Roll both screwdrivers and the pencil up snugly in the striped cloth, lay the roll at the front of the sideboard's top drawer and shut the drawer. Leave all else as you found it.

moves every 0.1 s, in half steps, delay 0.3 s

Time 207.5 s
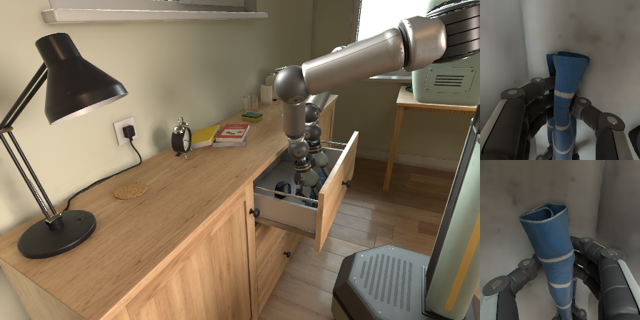C526 R580662518518597482585476454035t500469645i523516647m500521646r477521646e606538566 L561662485524597494416524549008t500517645i523489646m500492646r477493647e535538438

Ri500501500m500501500r500501500 Lt500502500i500498500r500497500
hold
hold
R498472501 L498472501
R495444505 L493444504
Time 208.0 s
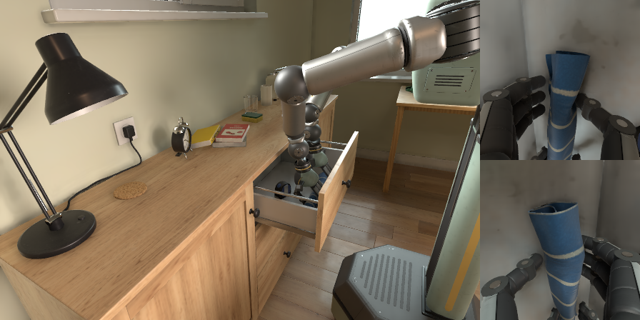C526 R580662518518597482585476454048t500467645i523532646m500532646r477532646e605538566 L561662485524597494416524549040t500530645i523472646m500472646r477472646e535538438

R493426504501500502500 L490426506501500502500
R495420503505500505500 L493422502500500506500e484444489
R495408503508500508500 L494410500501500513500e484432489
R499400504511500511500e501426519 L494400500504500518500
R499396504515502512500e504424516 L496396501505498518500
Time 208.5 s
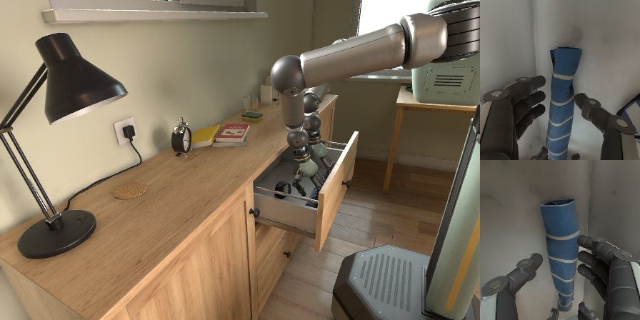C526 R578650519516597483586478453048t500467645i523532647m500532646r477532646e606531570 L560650486523597495416522550040t500530645i523472646m500472646r477472646e532531436

R499394504515502512500e503424511 L494396498505498518500
R499396504513500512500e505422505 L494396500503500519500
R499406504511500511500 L496404499502500517500
R499442502508500508500 L498442501501500511500
R500480500 L500480500
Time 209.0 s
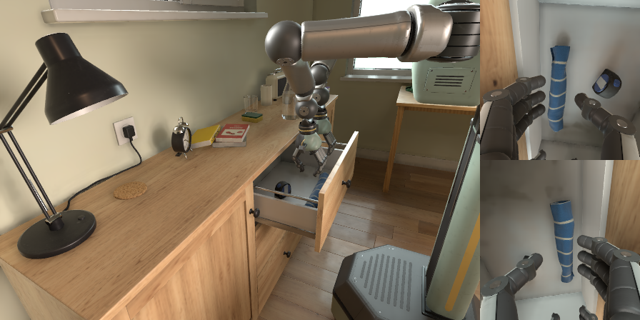C526 R577622520505600495587494451048t500467645i523532647m500532646r477532646e607511575 L557622486507600499413506549040t500530645i523472646m500472646r477472646e528512431

hold
hold
hold
hold
hold
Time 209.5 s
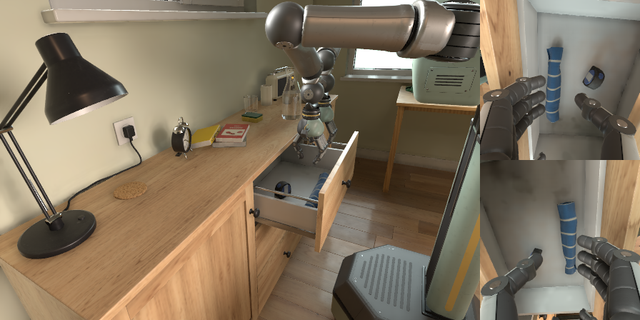C526 R576612521500600500587500451048t500467645i523532647m500532646r477532646e608501575 L557612487500600500413500549040t500530645i523472646m500472646r477472646e529503430

hold
L502500501
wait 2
L502498499
R524494496t500503500i500496500m500497500r500497500 L494482490
R562488492t500506500i500493500m500493500r500493500 L482452474
R591484487t500510500i500490500m500490500r500490500 L471430461
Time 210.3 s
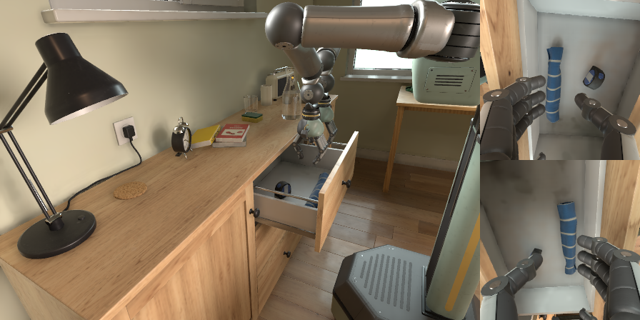C526 R576612521500600500587500451048t500467645i523532647m500532646r477532646e608502575 L557612487500600500413500549040t500530645i523472646m500472646r477472646e529503430

R600484484t500511500i500489500m500489500r500489500 L466426456
R597488479499500498500t500511500i500488500m500489500r500488500e510492509 L461434454
R591492469497500495500t500510500i500495500m500490500r500495500e497500495 L455442452
R585498461498500493500t500504500i500495500m500495500r500495500e485508488 L450448449
R587502455496500491500t500504500i500497500m500496500r500496500 L448448447
